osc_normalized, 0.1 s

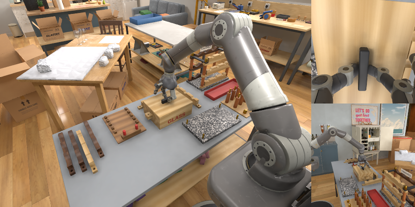R 706 -92 129, 6 0 -100, 100 -1 6, 11, tips 0 -18 175, 30 100 175, 0 16 177, -30 95 176. Base. Camera -1 450 784, 67 -42 -62, -55 -83 -3

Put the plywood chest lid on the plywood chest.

[0.001, -0.002, -0.003, 0.000, 0.000, 0.000, 1.00, 0.000, -0.037, 0.025, 0.000, 0.000, 0.000, 0.000, 0.059, 0.050, 0.000, 0.000, 0.000, 0.000, 0.000, 0.000]
